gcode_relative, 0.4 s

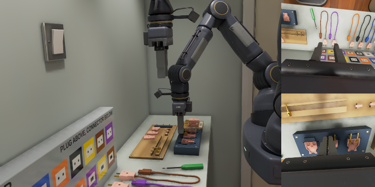R 408 -55 61, 0 0 -100, 1 -100 0, 2. L 413 269 326, -1 0 -100, 0 100 0, 30. Base. Camera 269 1054 417, 25 -95 -18, -97 -25 -5

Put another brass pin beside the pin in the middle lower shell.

T1 G91 G1 X0.5 Y-0.3 Z-5.6 A0.0 B0.0 C0.0 S0.0
